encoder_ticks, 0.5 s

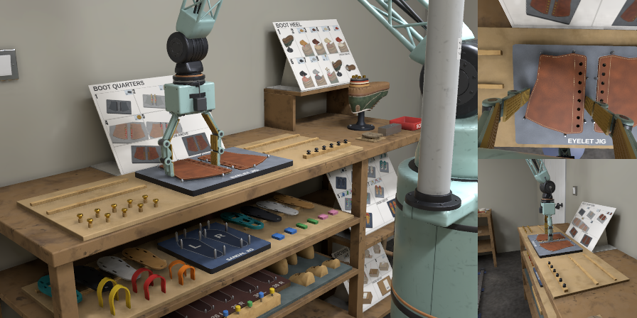R joints -6 44 108 0 28 13, 770 80 44, 0 0 -100, -13 -99 0, 143. Torso joints 161. Camera -433 1061 477, 69 -67 -26, -70 -71 -2
1978,2548,3276,2049,2368,2199,143,161

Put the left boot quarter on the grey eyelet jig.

1978,2551,3277,2049,2364,2199,136,161
